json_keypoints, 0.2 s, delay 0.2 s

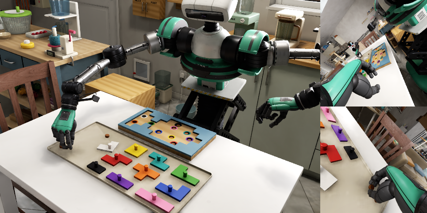R 721 -264 35, 0 0 -100, 91 41 0, 12, tips 15 32 124, 23 58 125, 6 59 125, -10 41 63, -22 39 57. L 322 365 164, 6 -28 -96, -18 94 -28, 26, tips 15 -26 124, 23 -67 125, 6 -67 125, -10 -40 67, -21 -39 60. Base. Camera 1394 571 737, -75 -47 -46, -55 84 3
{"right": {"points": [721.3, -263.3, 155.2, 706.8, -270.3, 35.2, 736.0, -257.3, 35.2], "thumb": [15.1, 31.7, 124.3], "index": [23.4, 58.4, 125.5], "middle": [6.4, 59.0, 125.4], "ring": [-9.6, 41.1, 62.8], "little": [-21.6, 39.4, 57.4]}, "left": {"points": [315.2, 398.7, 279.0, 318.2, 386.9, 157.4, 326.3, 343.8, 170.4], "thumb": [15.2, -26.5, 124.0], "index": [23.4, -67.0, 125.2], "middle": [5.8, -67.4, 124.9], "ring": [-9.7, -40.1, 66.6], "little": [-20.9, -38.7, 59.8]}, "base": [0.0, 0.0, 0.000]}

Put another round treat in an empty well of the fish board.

{"right": {"points": [646.1, -231.6, 188.7, 637.9, -237.9, 68.8, 653.7, -225.5, 68.7], "thumb": [15.2, 34.6, 123.6], "index": [23.1, 57.1, 125.0], "middle": [6.4, 58.4, 125.2], "ring": [-9.7, 41.2, 62.6], "little": [-21.4, 39.4, 57.9]}, "left": {"points": [314.9, 398.6, 279.0, 317.8, 387.0, 157.4, 326.1, 343.5, 170.5], "thumb": [15.3, -26.2, 124.1], "index": [23.4, -67.2, 125.2], "middle": [5.8, -67.6, 124.9], "ring": [-9.8, -40.1, 66.7], "little": [-20.7, -38.7, 59.8]}, "base": [0.1, 0.1, 0.000]}
